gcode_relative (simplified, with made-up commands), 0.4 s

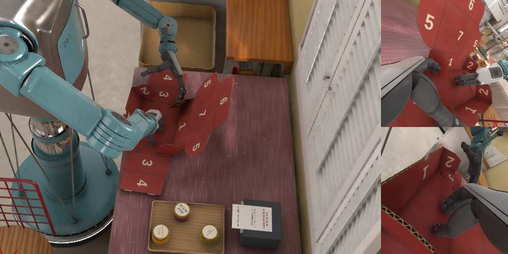R 377 -61 789, 17 0 -98, 13 99 2, 39, tips 15 20 125, 21 73 126, 4 74 125. L 372 88 845, -46 -85 -25, -85 33 42, 96, tips 15 25 116, 21 -119 116, 4 -119 117. Base. Camera 513 -1057 2224, -1 59 -81, 99 11 6

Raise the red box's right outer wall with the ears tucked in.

T1 G91 G1 X0.0 Y0.0 Z0.0 A0.0 B0.0 C0.0 S41.5
T1 M100 (thumb) 0.2 -0.9 -0.3
T1 M100 (index) -0.1 1.0 -1.2
T2 G91 G1 X8.8 Y-11.7 Z-4.3
T2 M100 (middle) 0.0 -0.9 -0.4
